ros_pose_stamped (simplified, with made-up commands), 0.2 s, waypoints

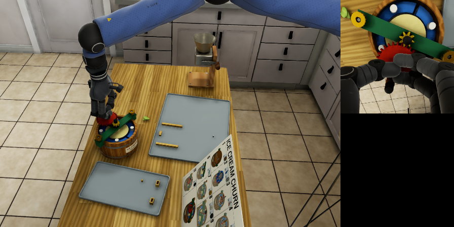R 992 -178 153, -3 -3 -100, 12 99 -3, 0, tips 0 -6 155, 15 3 158, -15 3 156. Base. Camera 581 627 947, 14 -73 -67, -98 -20 1
pose: {position: {x: 0.9919, y: -0.1775, z: 0.1531}, orientation: {x: -0.063, y: -0.998, z: 0.015, w: 0.012}}
gripper: {position: 0.0000}
thumb: {thumb_x: 0.0000, thumb_y: -0.0060, thumb_z: 0.1545}
index: {index_x: 0.0152, index_y: 0.0033, index_z: 0.1578}
middle: {middle_x: -0.0152, middle_y: 0.0032, middle_z: 0.1558}
base: {forward: 0.0000, left: 0.0000, turn_left: 0.000}

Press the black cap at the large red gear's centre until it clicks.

pose: {position: {x: 0.9906, y: -0.1778, z: 0.1317}, orientation: {x: -0.062, y: -0.998, z: 0.012, w: 0.014}}
thumb: {thumb_x: 0.0000, thumb_y: 0.0031, thumb_z: 0.1502}
index: {index_x: 0.0152, index_y: -0.0033, index_z: 0.1545}
middle: {middle_x: -0.0152, middle_y: -0.0035, middle_z: 0.1543}
base: {forward: 0.0000, left: 0.0001, turn_left: 0.001}
